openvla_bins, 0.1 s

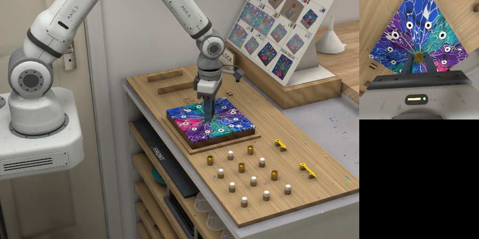R 89 -19 1781, 1 86 50, -30 49 -82, 31. Base. Camera 952, -2 -86 -51

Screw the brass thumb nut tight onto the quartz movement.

128 128 128 128 128 128 1 128 128 128
